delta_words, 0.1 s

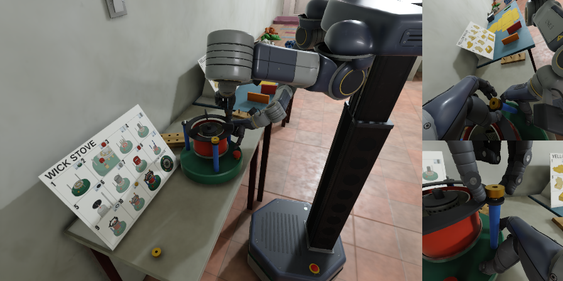R 52 629 844, -51 80 -32, -60 -6 80, 76, tips 16 1 124, 23 92 126, 6 93 125, -10 41 66, -21 39 59. L 52 490 850, 0 100 -1, 6 -1 -100, 32, tips 15 -23 125, 24 -71 126, 6 -70 125, -10 -40 66, -21 -39 59. Base. Camera 700, -3 59 80, 100 4 0

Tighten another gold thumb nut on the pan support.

R down 9 away 1 tipaway 1t488499499i500500500m498500500r500500499l500500500 L right 1 away 1 ccw 13 close 1t500500500i500500500m500501500r500500500l500500500 B500500500
